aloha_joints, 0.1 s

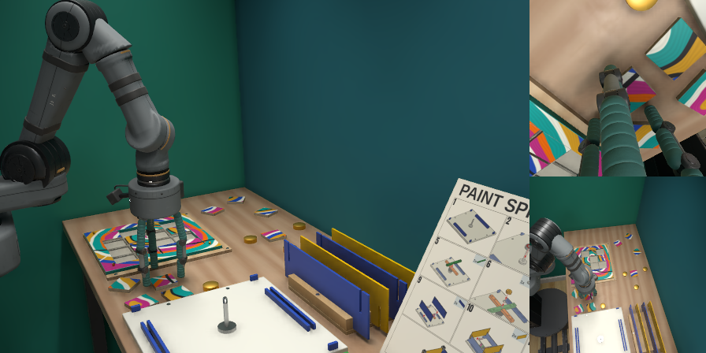R joints -3 40 19 139 1 29 -53, 414 -112 22, 0 9 -100, 3 -100 -9, 68. Torso joints 682. Base. Camera 138 -1195 522, 42 87 -27, 89 -45 -5
[-0.057, 0.692, 0.332, 2.425, 0.024, 0.514, -0.933, 0.53, 0.682, 0.000, 0.000, 0.000]

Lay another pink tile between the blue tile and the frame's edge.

[-0.058, 0.696, 0.340, 2.431, 0.034, 0.496, -0.937, 0.53, 0.682, 0.000, 0.000, 0.000]
